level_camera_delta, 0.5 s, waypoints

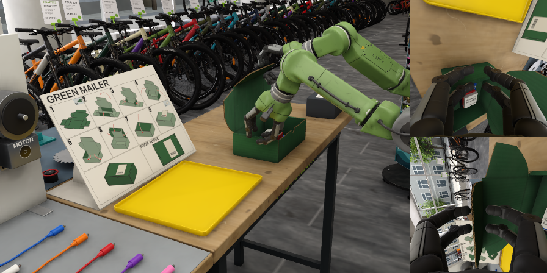R 172 267 1343, -77 42 47, 36 91 -22, 24, tips 19 -20 130, 18 20 131, -18 20 131, -18 -20 130. L 135 413 1167, -35 84 42, -79 -50 36, 16, tips 19 16 147, 18 -16 146, -18 -15 147, -18 15 146. Base. Camera 1341, -1 34 94, 100 4 0

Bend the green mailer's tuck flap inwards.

R585492544469498468495t500502499i500497499m500497499r500503499 L500497496499500500501i500500500m500472504r500500500 B500500500
